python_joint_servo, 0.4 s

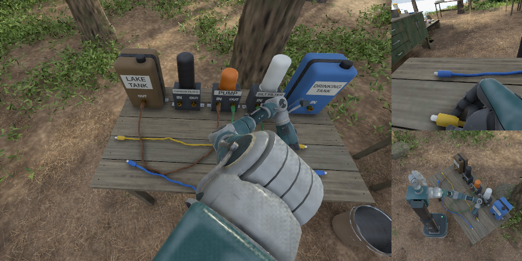R joints 25 28 107 67 -86 -93 152, -73 -626 815, -60 -30 -74, -46 89 1, 4, tips 15 33 124, 16 60 125, 7 44 68, -10 40 60, -21 39 54. Torso joints 751. Base. Head -53 56. Camera 94 -63 1460, 34 -44 -83, -80 -60 0
arm.servo_j([0.435, 0.492, 1.869, 1.164, -1.497, -1.615, 2.651])
arm.gripper.move(0.004)
arm.move_thumb(0.015, 0.033, 0.124)
arm.move_index(0.016, 0.060, 0.125)
arm.move_middle(0.007, 0.044, 0.068)
arm.move_ring(-0.010, 0.040, 0.060)
arm.move_little(-0.021, 0.039, 0.054)
torso.move(0.751)
base.move(0.000, 0.000, 0.000)
head.move(-0.924, 0.976)

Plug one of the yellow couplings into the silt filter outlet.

arm.servo_j([0.455, 0.475, 1.843, 1.255, -1.501, -1.622, 2.576])
arm.gripper.move(0.000)
arm.move_thumb(0.019, 0.064, 0.110)
arm.move_index(0.021, 0.031, 0.111)
arm.move_middle(0.007, 0.044, 0.064)
arm.move_ring(-0.010, 0.041, 0.057)
arm.move_little(-0.021, 0.041, 0.051)
